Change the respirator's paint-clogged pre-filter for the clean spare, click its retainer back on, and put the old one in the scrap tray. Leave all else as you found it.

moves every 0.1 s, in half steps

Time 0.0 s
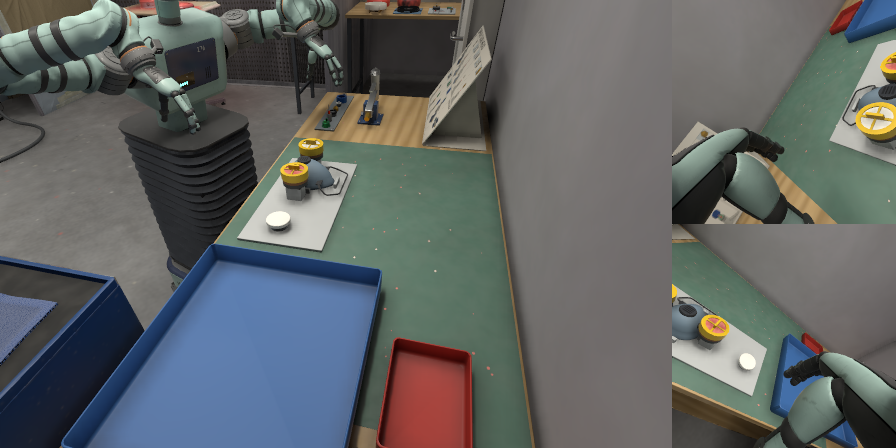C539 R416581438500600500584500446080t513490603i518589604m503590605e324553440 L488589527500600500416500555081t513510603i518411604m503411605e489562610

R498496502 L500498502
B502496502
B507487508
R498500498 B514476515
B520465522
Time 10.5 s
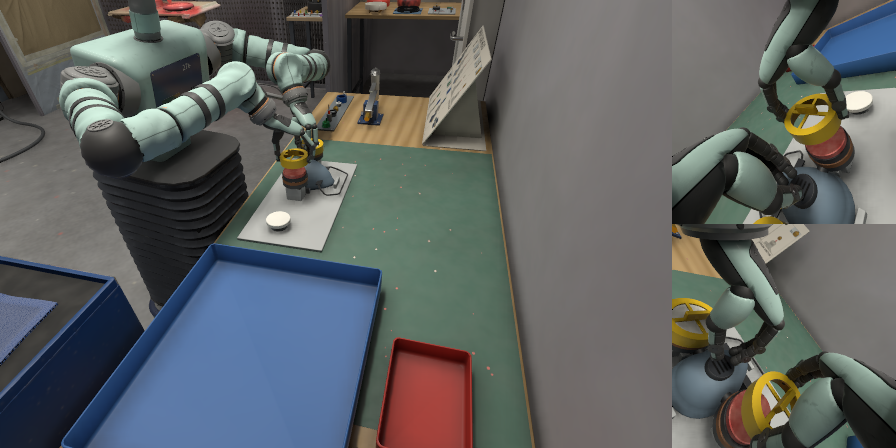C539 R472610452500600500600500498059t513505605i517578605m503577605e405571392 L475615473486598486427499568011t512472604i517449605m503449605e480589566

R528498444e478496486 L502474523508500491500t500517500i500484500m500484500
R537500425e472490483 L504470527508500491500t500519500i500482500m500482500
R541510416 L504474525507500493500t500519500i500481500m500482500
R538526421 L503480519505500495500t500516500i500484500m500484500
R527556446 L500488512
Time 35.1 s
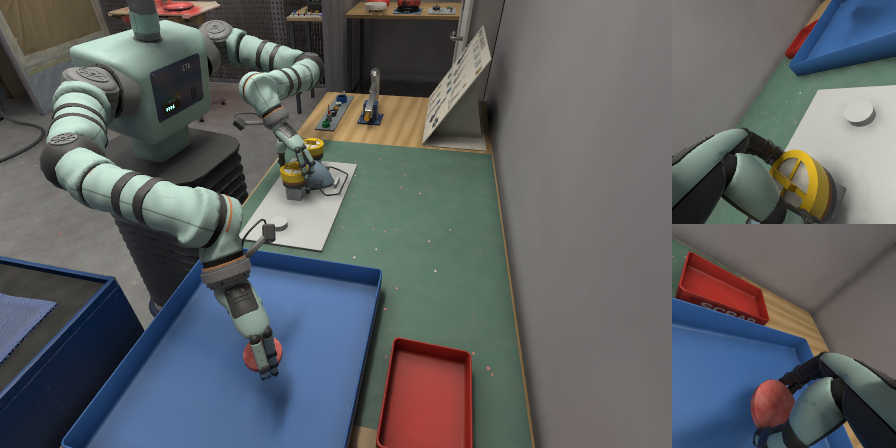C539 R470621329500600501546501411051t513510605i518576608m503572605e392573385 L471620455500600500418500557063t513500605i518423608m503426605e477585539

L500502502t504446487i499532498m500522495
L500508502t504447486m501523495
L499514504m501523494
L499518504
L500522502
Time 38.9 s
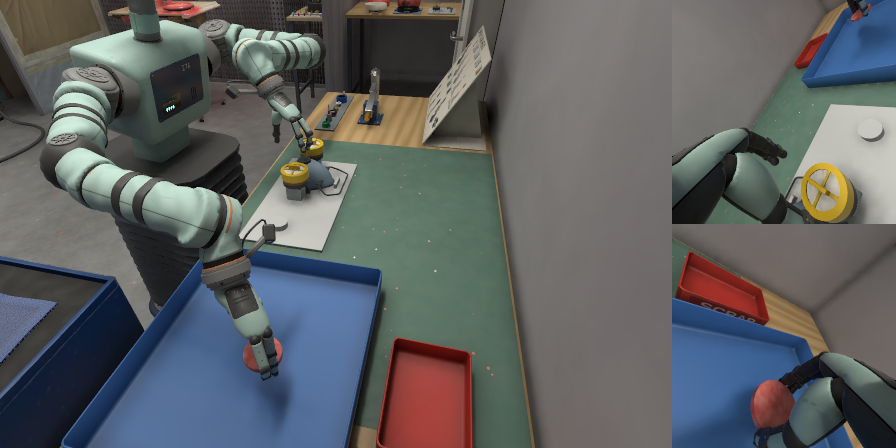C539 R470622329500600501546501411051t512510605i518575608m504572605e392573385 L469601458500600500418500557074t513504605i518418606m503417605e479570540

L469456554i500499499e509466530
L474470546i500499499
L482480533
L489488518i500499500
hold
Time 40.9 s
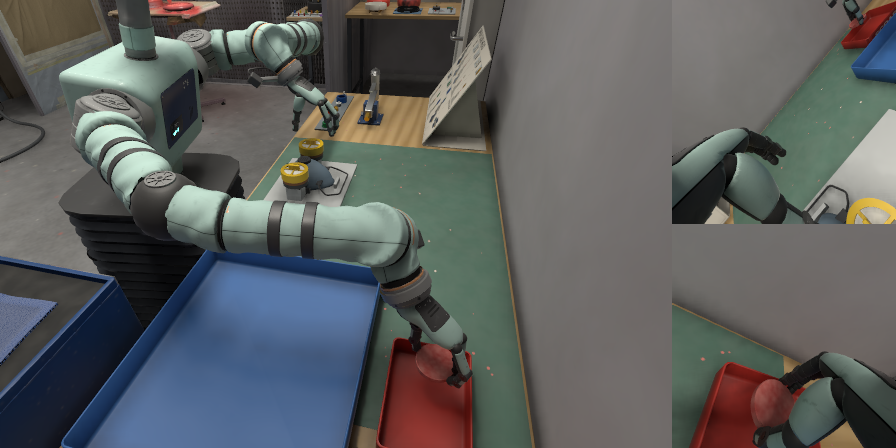C539 R531622325500600501570501429051t513510605i518575608m504573606e439573355 L484594455500600500405500531077t513505605i518416605m503416605e476562536

hold
hold
hold
hold
hold
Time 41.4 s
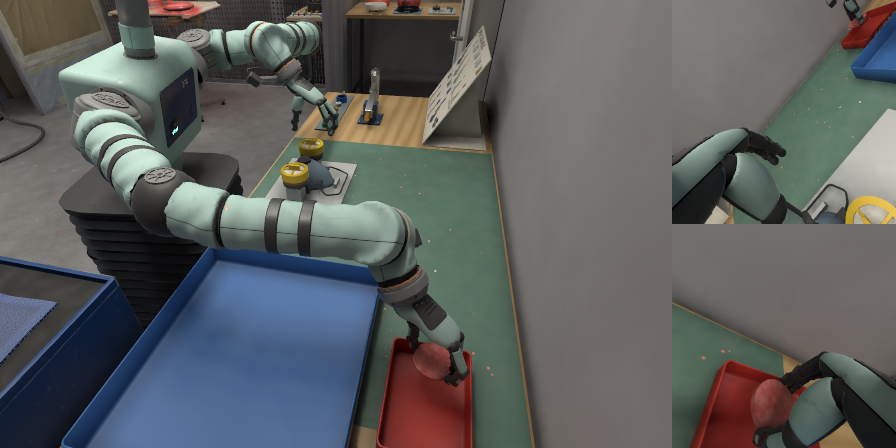C539 R530622325500600501570501429051t513510605i518575608m504573606e440574356 L483594455500600500405500531077t513505605i518416605m503416605e476562535

hold
R491500490
R491510472
R489524468
R491536472
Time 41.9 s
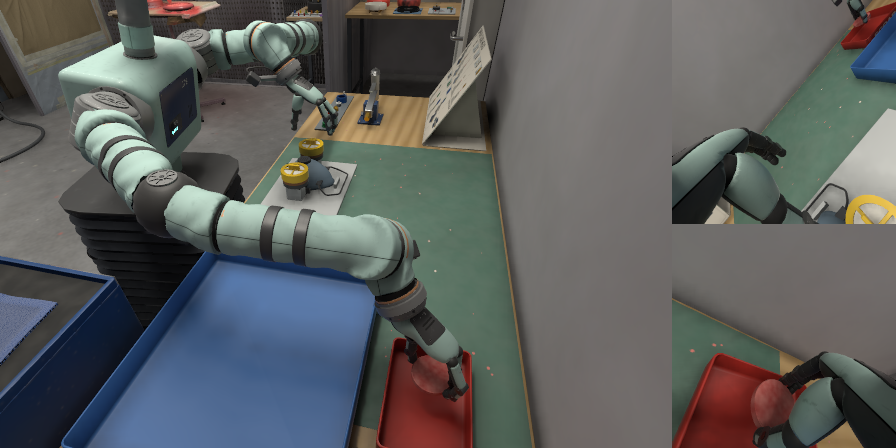C539 R529625320500600501570501429051t513510605i518575608m504573606e440575356 L483594456500600500405500531077t513505605i518416605m503416605e476562535

R492544485498498500500
R494546499
R497536504
R497524504
hold
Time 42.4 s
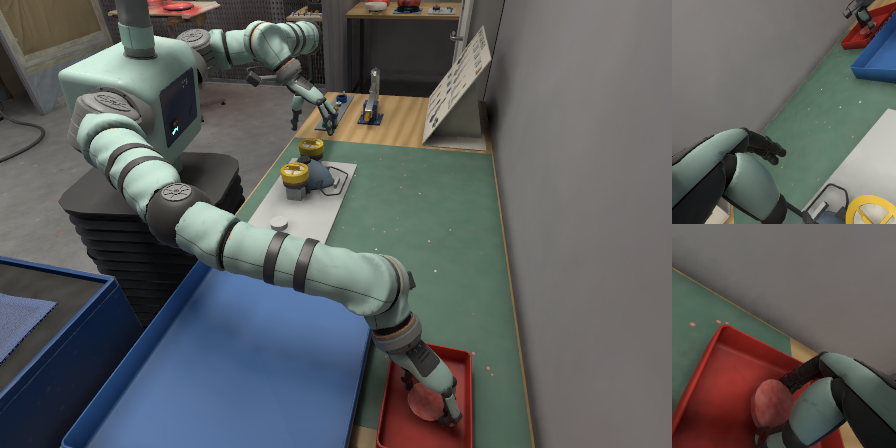C539 R528637318500600500571500429051t513510604i518576608m504573606e442582359 L483594456500600500405500531077t513505605i518416605m503416605e476562535

R495498503t499509499
hold
hold
hold
hold
R497496504t499504500i500501500m500496500
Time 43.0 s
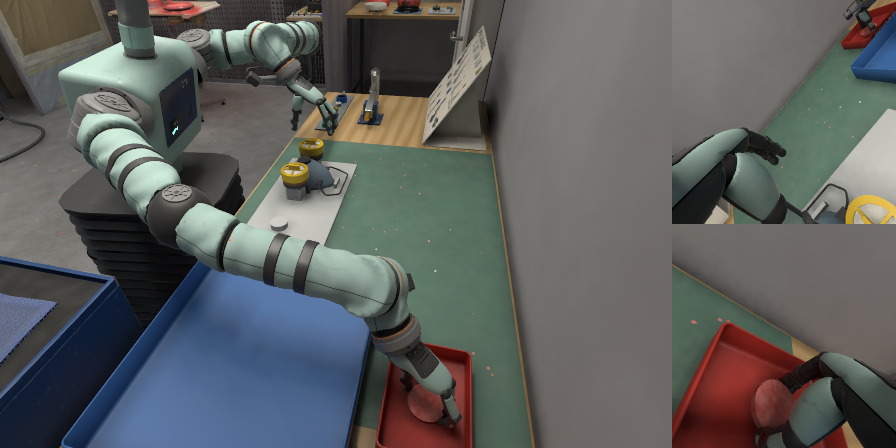C539 R528637318500600500571500429051t513510604i518576608m504573606e441582358 L483594456500600500405500531077t513505605i518416605m503416605e476562535

R497498504t501500500i500501500m500499500
Rt500499500m500501500
Rt500499500i500502500m500502500
Rt500498500m500503500
R495494503
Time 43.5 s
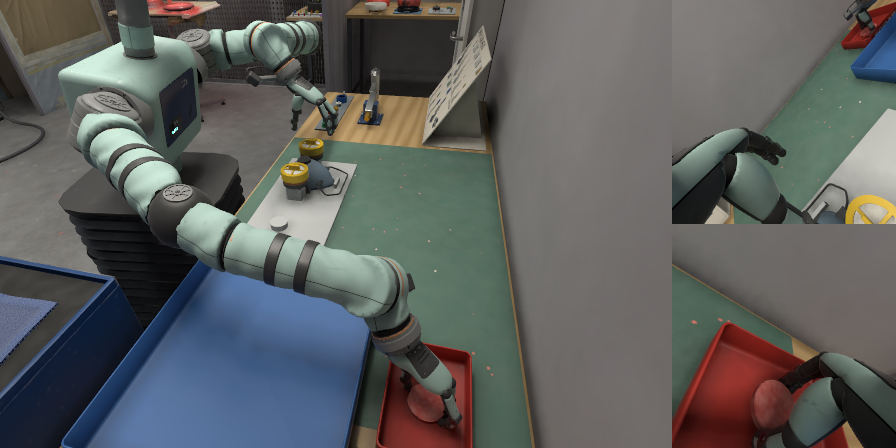C539 R528637318500600500571500429055t513508605i518577608m504575606e442582359 L483594456500600500405500531077t513505605i518416605m503416605e476562535

R495482503
R496464501
R497440504t500495500i500506499m500502500
R495422507t500494500i500508498m500502499
R484416511
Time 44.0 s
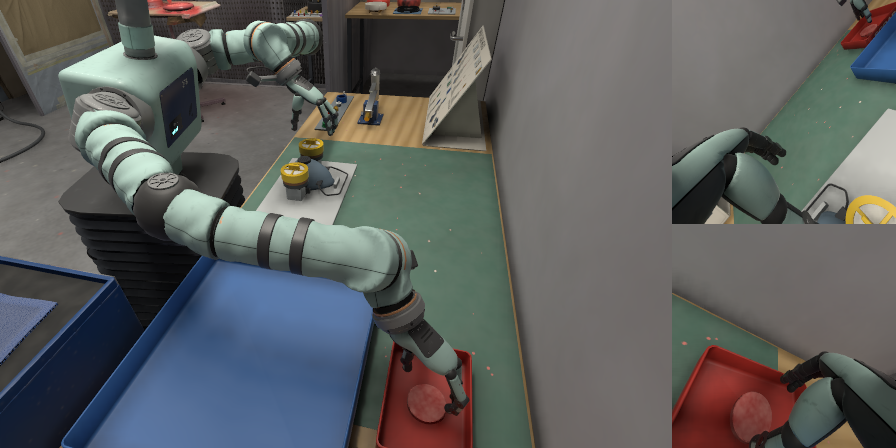C539 R528623318500600500571500429063t513503605i518581607m504578606e440576356 L483594456500600500405500531077t513505605i518416605m503416605e476562535

R472418520
R456432531i500502499
R447452538i500501499
R454468533i500499499
R468478523i500499499
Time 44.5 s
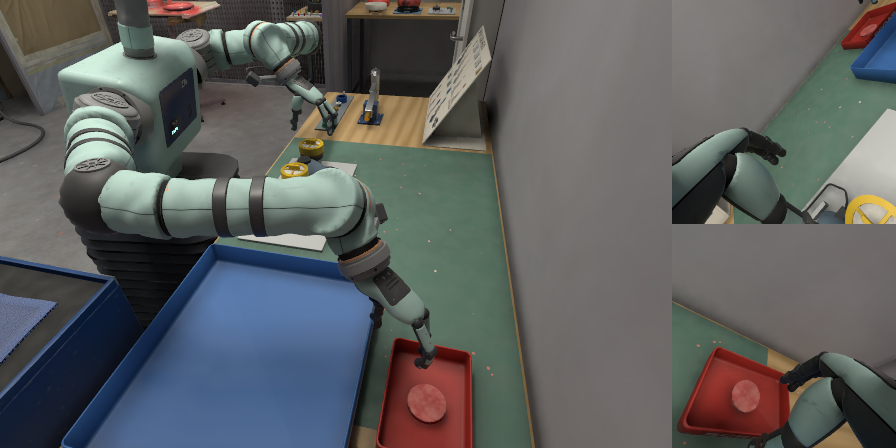C539 R517610326500600499571499429064t513501605i517579607m504578605e426565347 L483594456500600500405500531077t513505605i518416605m503416605e476562535

R484488513i500499498 L500498502
hold
R497498504i500500498
hold
hold
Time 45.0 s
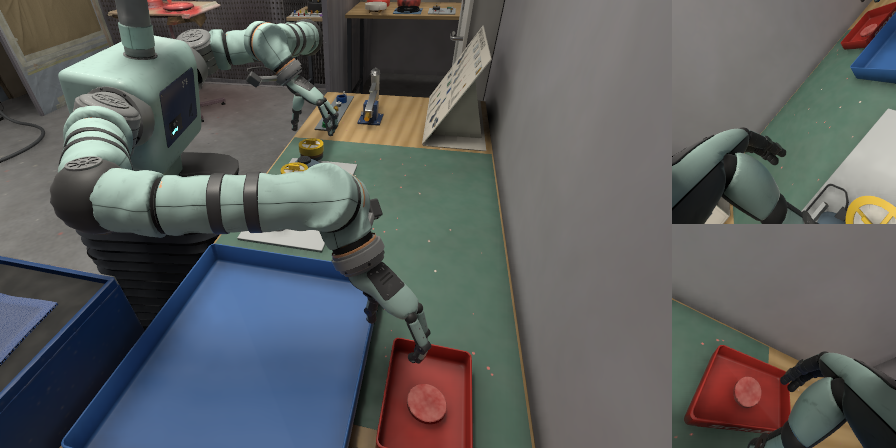C539 R516609327500600500571500429064t513501605i517578605m504578605e424564346 L483594455500600500405500531077t513505605i518416605m503416605e476563535

hold
hold
hold
hold
hold
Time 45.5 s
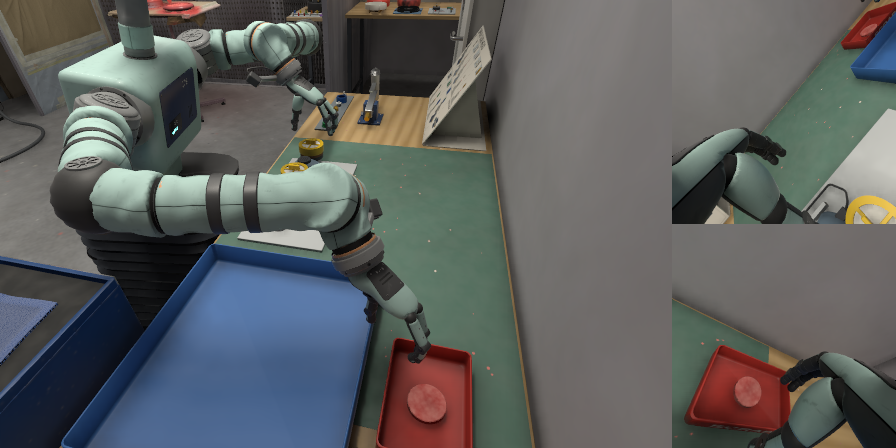C539 R516609327500600500571500429064t513501605i517578605m504578605e424564346 L483594456500600500405500531077t513505605i518416605m503416605e476563535

hold
hold
hold
hold
hold
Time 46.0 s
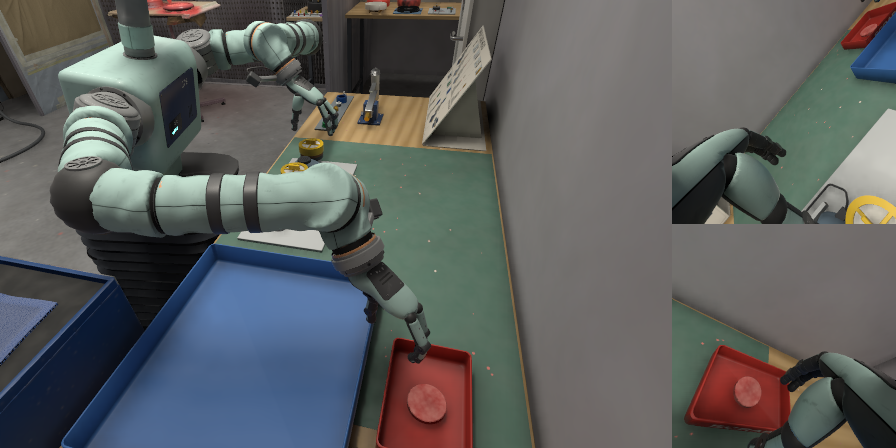C539 R516609327500600500571500429064t513501605i517578605m504578605e424564346 L483594456500600500405500531077t513505605i518416605m503416605e476563535

done
